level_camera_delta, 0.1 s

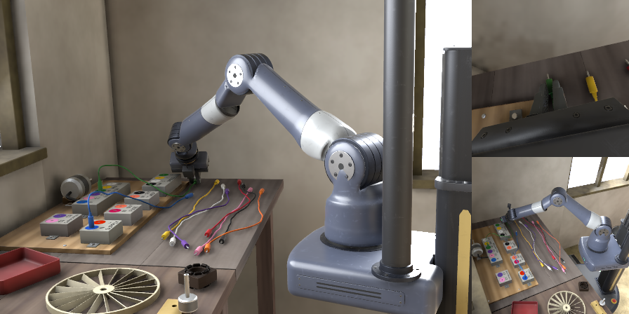R -146 442 1826, 9 73 68, 99 0 -12, 11. Base. Camera 458, -1 20 98, 100 4 0

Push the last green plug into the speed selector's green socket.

R500497500500500501490 B500500500
